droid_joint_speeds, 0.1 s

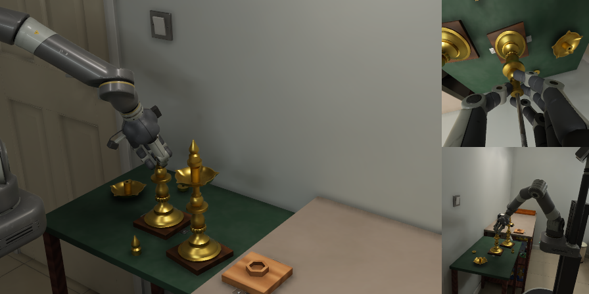R joints -61 45 -84 132 -79 -55 47, 560 -60 217, 44 -2 -90, 31 94 13, 12, tips 0 -16 175, 30 4 176, 0 19 178, -30 0 175. Torso joints 740. Base. Camera -630 -1249 1002, 71 57 -41, 62 -79 -3

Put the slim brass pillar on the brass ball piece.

[0.00, 0.00, 0.00, 0.00, 0.00, 0.00, 0.00, 0.95, 0.000, -0.110, 0.050, 0.000, 0.169, 0.059, 0.000, 0.102, 0.040, 0.000, 0.164, 0.071, 0.000, 0.000, 0.000, 0.00]
